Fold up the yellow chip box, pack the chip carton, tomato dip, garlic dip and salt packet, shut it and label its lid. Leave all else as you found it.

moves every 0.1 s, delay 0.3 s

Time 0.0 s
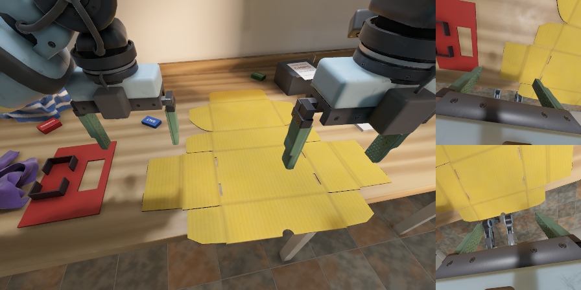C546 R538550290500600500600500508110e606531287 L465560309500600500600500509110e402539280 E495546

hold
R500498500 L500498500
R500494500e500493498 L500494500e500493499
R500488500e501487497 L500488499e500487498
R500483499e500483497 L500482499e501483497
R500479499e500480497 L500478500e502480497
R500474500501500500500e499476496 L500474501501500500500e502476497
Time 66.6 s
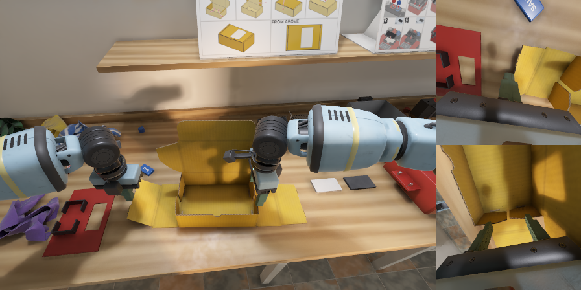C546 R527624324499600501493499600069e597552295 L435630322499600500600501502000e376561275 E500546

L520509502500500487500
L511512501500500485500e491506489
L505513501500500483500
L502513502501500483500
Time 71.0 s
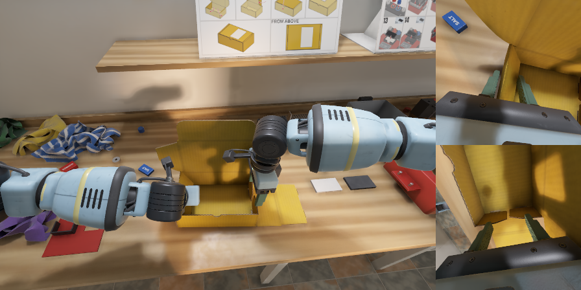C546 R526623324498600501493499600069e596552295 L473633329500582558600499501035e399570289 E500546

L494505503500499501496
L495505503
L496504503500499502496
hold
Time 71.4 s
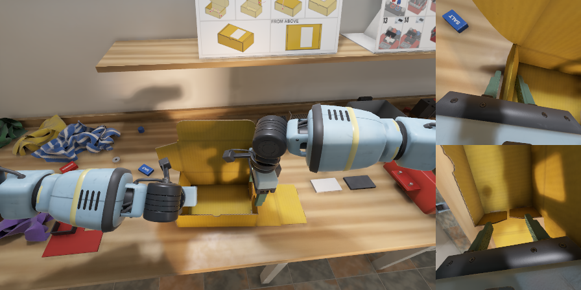C546 R526624324498600501493499600069e596552295 L472635329501582558600498501029e397570288 E500546

L496503503500499501496
hold
L496503503499499501496
hold
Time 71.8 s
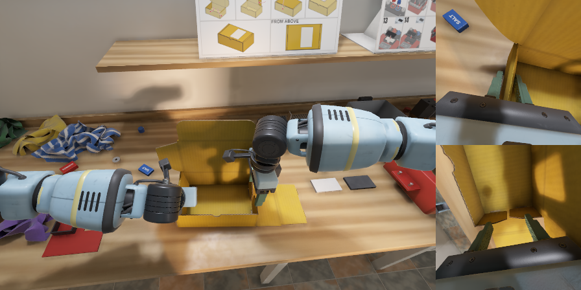C546 R526624324498600501493499600069e596552295 L472635329501581558600499501022e397571288 E500546

L496502503500499502496
hold
L495502503500499502496
hold
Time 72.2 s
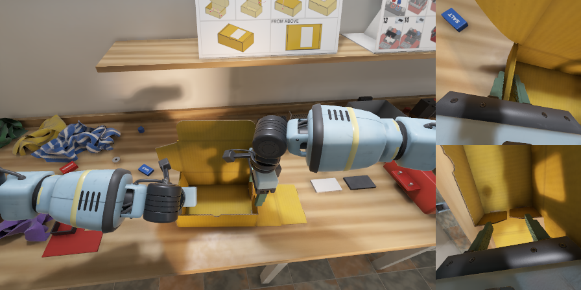C546 R526624324498600501493499600069e596552295 L472635329501582557600498501017e397571288 E500546

L496502503500499501496
hold
L497502503500500501496
L497501503500500501505
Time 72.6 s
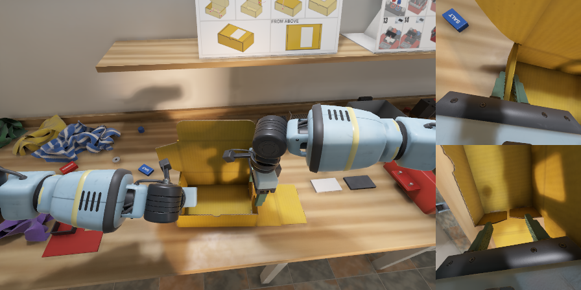C546 R526624324498600501493499600069e596552295 L471635329500582558600499501014e398571288 E500546

hold
L498501503500499500505
hold
L498501503500500501505
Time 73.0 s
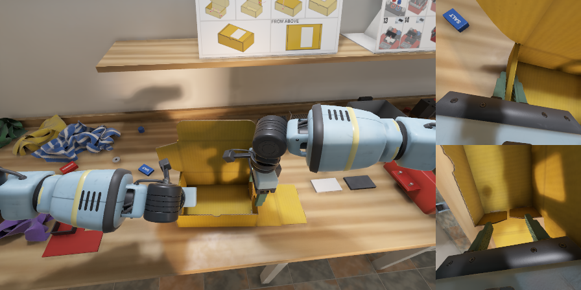C546 R526624324498600501493499600069e596552295 L471636329500582557600499501012e398571288 E500546

hold
hold
L499501503501499500505
hold
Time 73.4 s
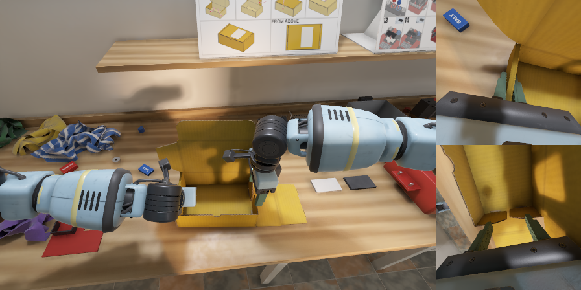C546 R526624324498600501493499600069e596552295 L471636329500582557600499501009e397571288 E500546

R504506499500503498460 L499502503
R505489499500509498460 L499503503
R507479498499514499460 L499504503
R511480500500516500460 L500506501
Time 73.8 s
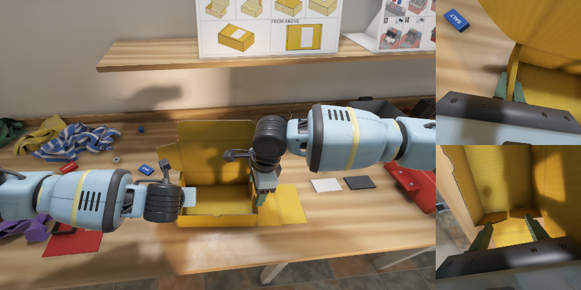C546 R527623324498600501494499600069e596552295 L471636329500582557600500501009e397571288 E500546

R515491500500518500461 L500507500500500500500
R517498502500518500500 L500509500
R518501502500518500500e513497493
R519502501500518500500e513497492
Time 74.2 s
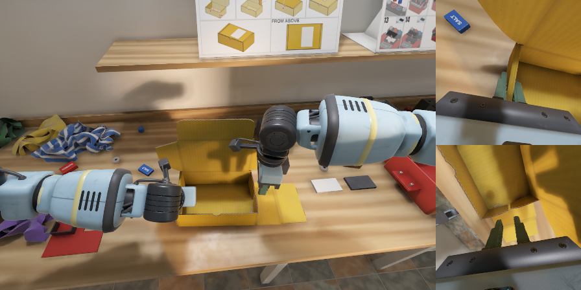C546 R531616323500600501515499599018e600549293 L471636329499582558600500502008e397571288 E500546

R519502502500518500500
R518502502500517500500 L500509500
R518503502499517500500
R518503502499518500500
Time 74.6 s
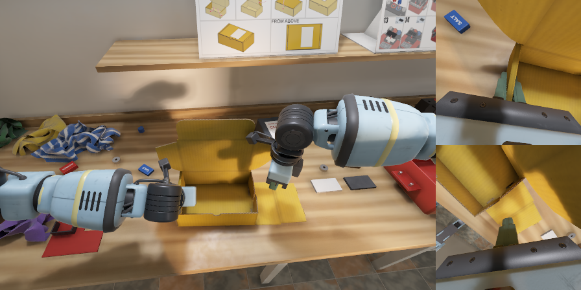C546 R538616323500600501539499592000e606548290 L471636329499582558600500502008e397571288 E500546

R517503501500518500500
R517503501500517500500
R517504501500517500500
R517505502500518499500e509499493
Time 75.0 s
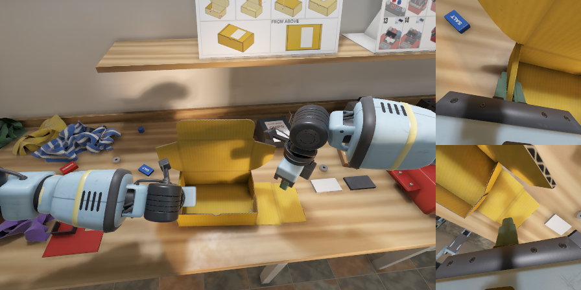C546 R547617324500600500565500576000e611549286 L471636330499582558600500502008e397571288 E500546

R517505502500518499500e509498493
R517504502500518500500
R517505501500518500500
R517506501500517500500
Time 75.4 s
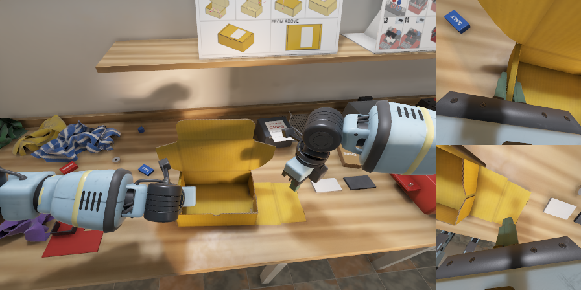C546 R554619324500600501583500556000e616549282 L471636330499582558600500502008e397571288 E500546

R517506501500517500500
R516506501500518500500
R516511501500518500500
R516518501500517500500
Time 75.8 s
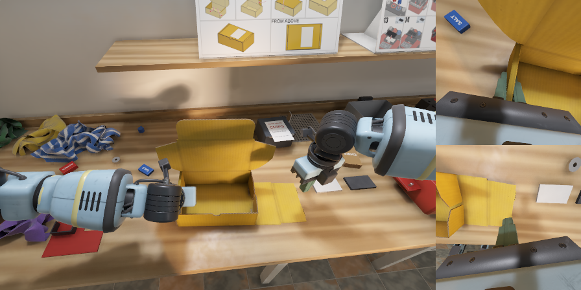C546 R562621324500600501595500531000e621550278 L471636329499582558600500502008e397571288 E500546

R512527501500513500500e502508497
R506536501e497512501
R501531500500502500500e495512503
R500515500
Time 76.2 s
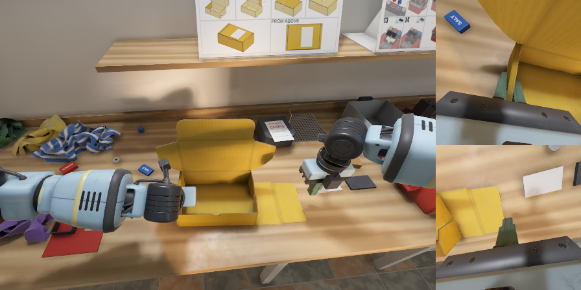C546 R569627324500600501600500505000e624552274 L470636329499582558600500502008e397571288 E500546

hold
hold
hold
R500501501
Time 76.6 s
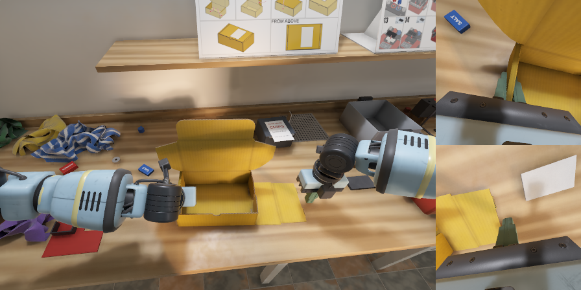C546 R570637324500600501600500501000e623556275 L471636329499582558600500502008e397571288 E500546

L500510500500500500508
L500512500
L500515500
L500517500
L500518500
L500518500
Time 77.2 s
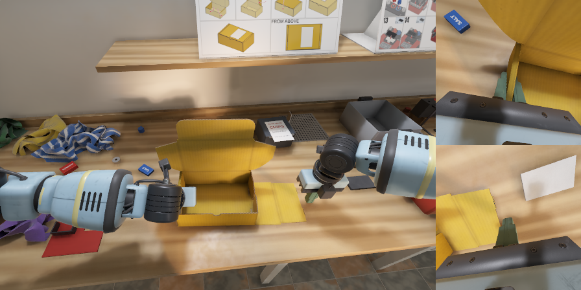C546 R570637324500600501600500502000e623556275 L471636330499582558600500502009e398571288 E500546

L500518500
L500519500
hold
hold
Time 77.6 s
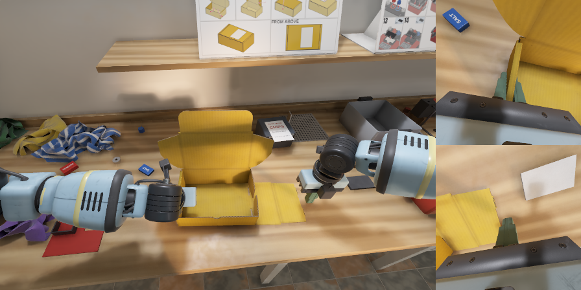C546 R570637324500600501600500502000e623556275 L471637330499582557600500502009e398572288 E500546

L500518501
hold
hold
L500518501502500500509
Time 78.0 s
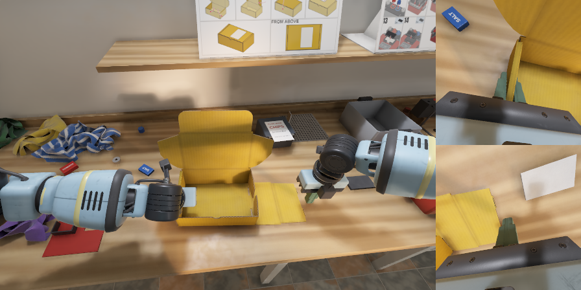C546 R570637324500600501600500502000e623556275 L471637330499582557600500502009e398572288 E500546

hold
hold
hold
L500518501
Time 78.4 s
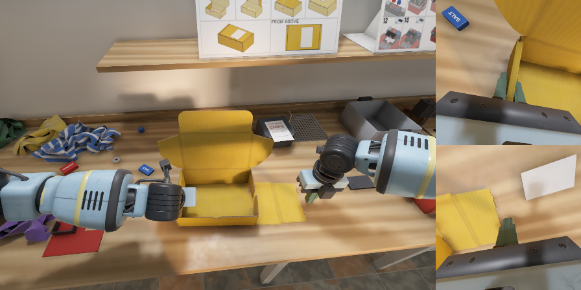C546 R570637324500600501600500502000e623556275 L471637330499583556600500502009e398572288 E500546

hold
hold
hold
hold
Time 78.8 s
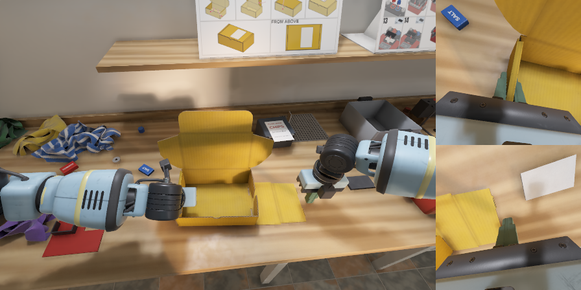C546 R570637324500600501600500502000e623556275 L471638330499583556600500502009e398572288 E500546

hold
L500518502
hold
hold
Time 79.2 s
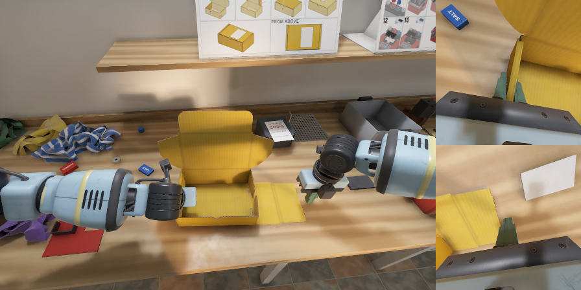C546 R570637324500600501600500502000e623556275 L471638329499583555600500502009e398572288 E500546

hold
hold
L500518502
hold
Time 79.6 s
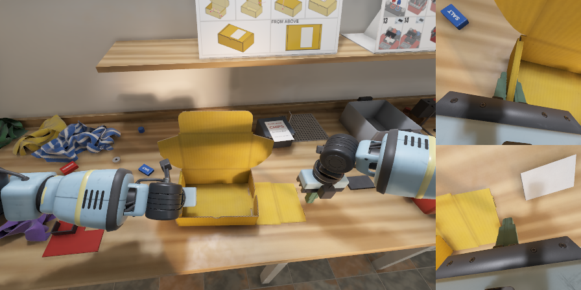C546 R570637324500600501600500502000e623556275 L471638330499583555600500502009e398572288 E500546

hold
R499507506499499500500
R498512510
R498511508
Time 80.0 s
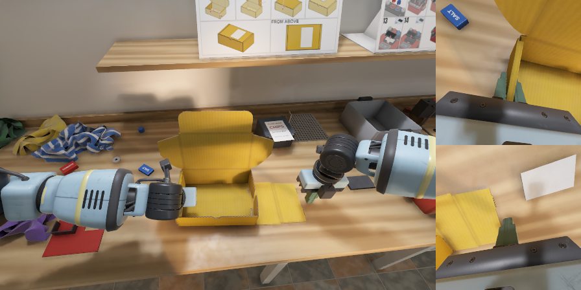C546 R570637324500600501600500502000e623556275 L471638330499583555600500502009e398572288 E500546

R499507504
R500506502
R500505502
R500503502
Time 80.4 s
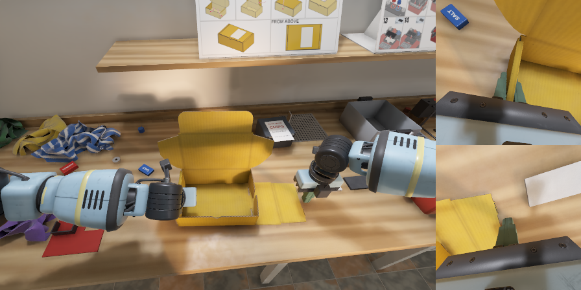C546 R569640327500600500600500502000e621558277 L471638329499583555600500502009e398572288 E500546

hold
hold
hold
R499501501
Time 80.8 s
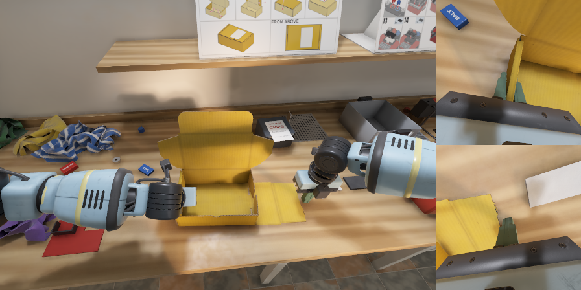C546 R569641327500600500600500502000e620558277 L471638330499583555600500502009e398572288 E500546

R497501501
hold
R497501502
R496501502
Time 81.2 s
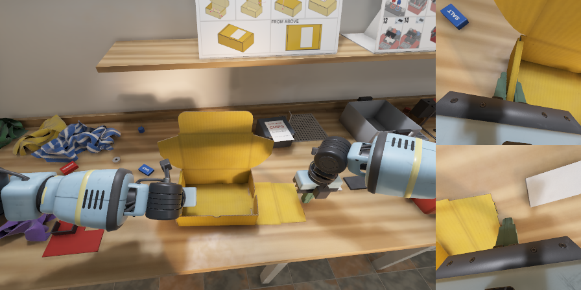C546 R569641327500600500600500502000e620558277 L471638329499583555600500502009e398572288 E500546

R496501502
R497501501
R497501501
R497501502
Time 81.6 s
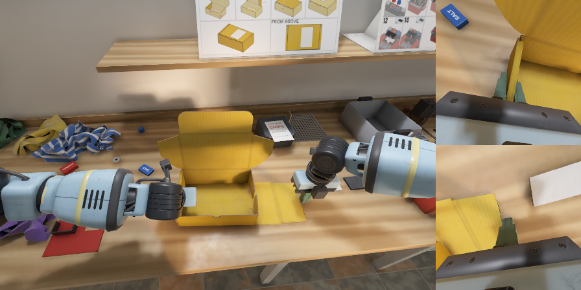C546 R567641327500600500600500502000e620559278 L471638329499583555600500502009e398572288 E500546

R497501502
hold
L500518502504500500509
hold
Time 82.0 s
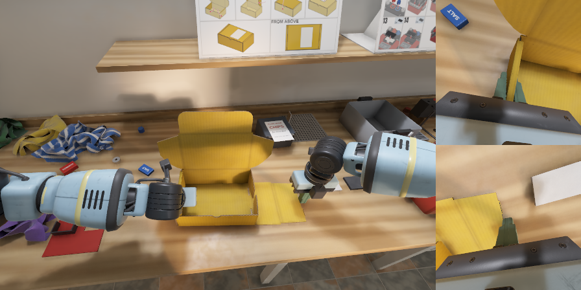C546 R566641327500600500600500502000e619559278 L471638329499584555600500502009e398572288 E500546

hold
hold
hold
R497497502
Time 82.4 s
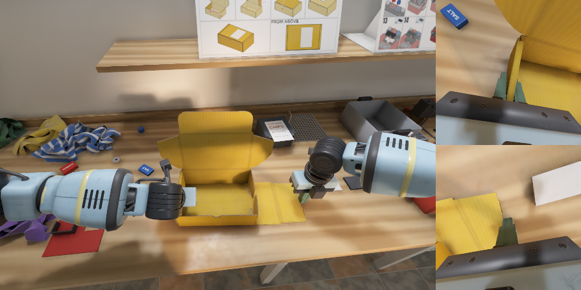C546 R566641327501600500600499502000e619559278 L471638329499584555600500502009e398572288 E500546

R497493502
R496489502
R494487502
R492486502
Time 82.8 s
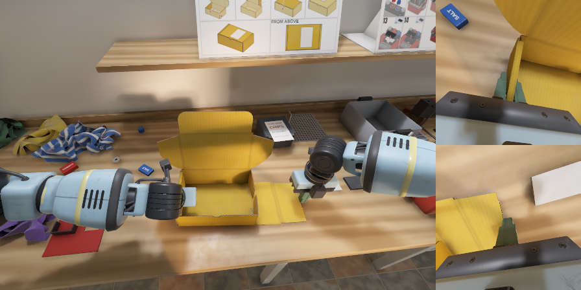C546 R566640327501600500600499502000e619559278 L471638329499584555600500502009e398572288 E500546

R491485502
R488485502500499501500
R486487502
R484488502
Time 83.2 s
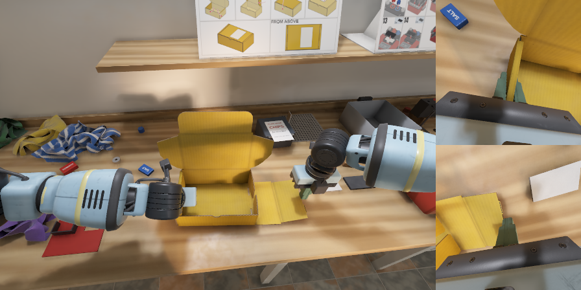C546 R565634327501600500600499502000e619556278 L471638330499584555600500502009e398572288 E500546

R482489502
R476494502500500505500
R472501502500500510500e496502503
R479509501499499514500
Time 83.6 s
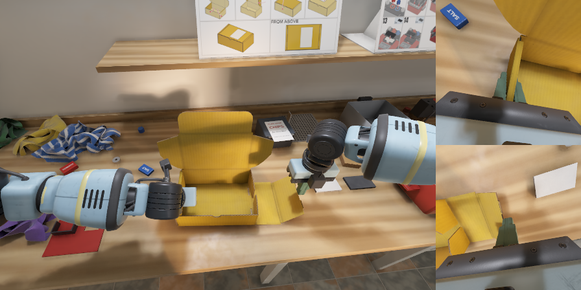C546 R561628326501600500600499502000e618554280 L471638330499584555600500502009e398572288 E500546

R489512501499499516500
R496514500499500516500
R498513501499500516500
R499514501499500516500
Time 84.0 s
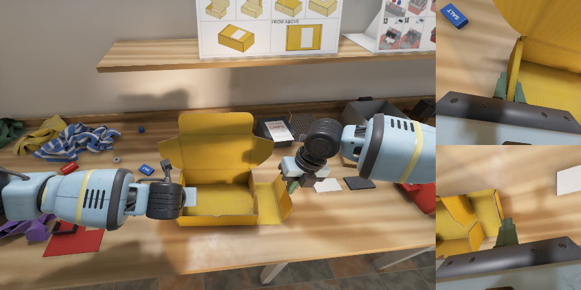C546 R552627327489599500599511503000e617555281 L471638329499584555600500502009e398572288 E500546

R499514502500500515500
R498513501499500509500
R497511501499500503500
hold
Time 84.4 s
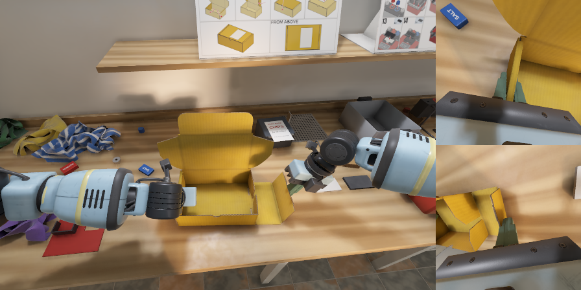C546 R552632327463593500593537503000e623560275 L471638330499584555600500502009e398572288 E500546

hold
R495500501499500499540
R493490501499500500540
R485481501499500503540
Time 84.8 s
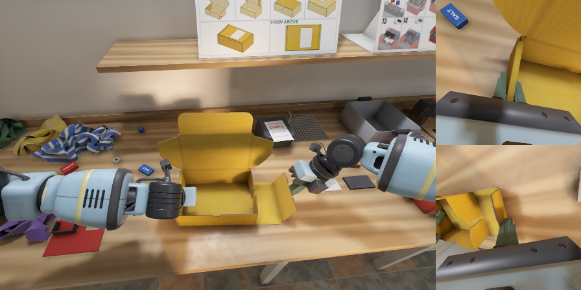C546 R552632327457590500590543503000e624562272 L471638330499584555600500502009e398572288 E500546

R478477501499500504528e497492506 L499519502
R472481501499500504500e493494510 L499518502
R468487501499500504500e490498511 L499518502504500500500
R466494500500500505500e488502512
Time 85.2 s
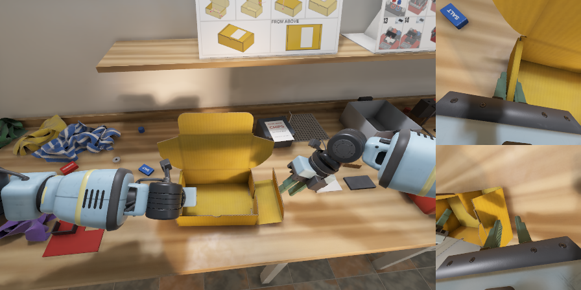C546 R548626326455589499589545503036e625561272 L471638329499584555600500502009e398572288 E500546

R466498500500500504500
R469503500499500503500
R473505501
R480507501500500498500
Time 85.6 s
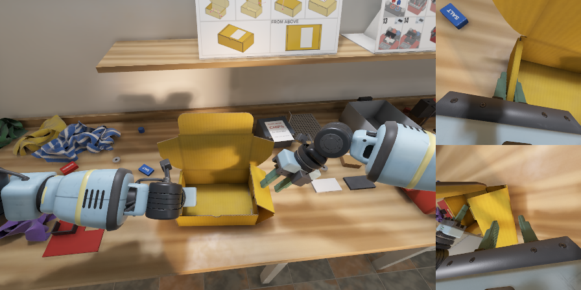C546 R535621326449586500586551502042e621559277 L471638329499584555600500502009e398572288 E500546

R485508501501500493500
R492509502503500488500
R497510502504501484500
R498510504506502482500
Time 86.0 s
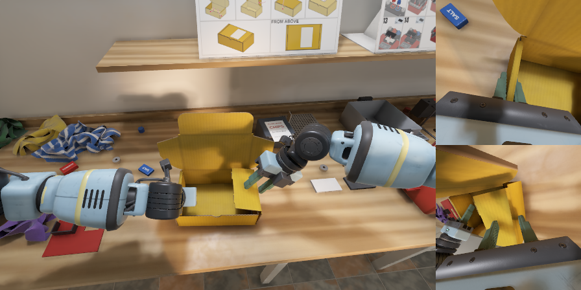C546 R524622326450587500587550502043e614561282 L471638329499584555600500502009e398572288 E500546

R498510505508503483500e479489516
R499510506511503484500
R500510506512502486500
R500509507513502487500
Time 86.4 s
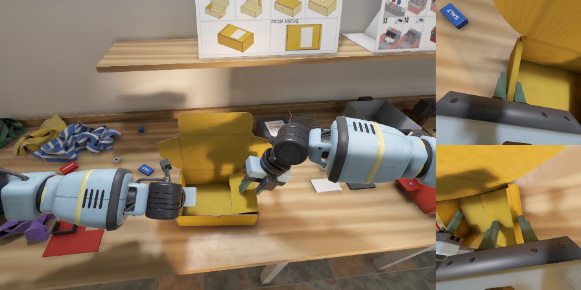C546 R522625326472596508596528503043e606558288 L471638329499584555600500502009e398572288 E500546

R500509507515501489500
R499509508517501493500
R499508508518501497497
R499507508519500498496
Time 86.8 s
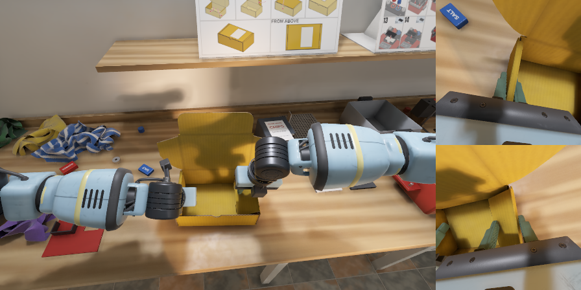C546 R522628328493596527600507503043e598556293 L471638329499584555600500502009e398572288 E500546

R499506508518500499500e495509500
R498504506511500500503
hold
L500519502
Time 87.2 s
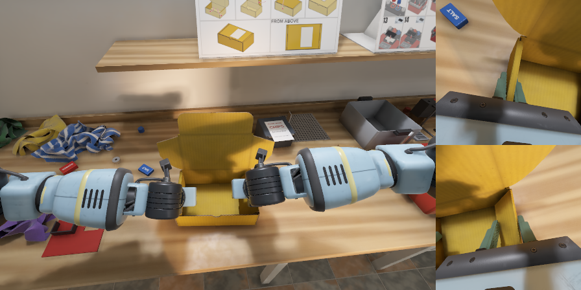C546 R522631330499585553600500502039e595559294 L471638329499584555600500502009e398572288 E500546

R500502502499499500497
hold
hold
hold
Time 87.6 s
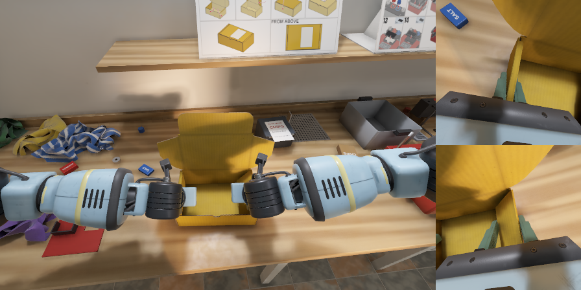C546 R522632331499581558600500502043e594560294 L471638329499584555600500502009e398572288 E500546

R503504503500500500496
R506505503
R508506504499500500496
R508505504
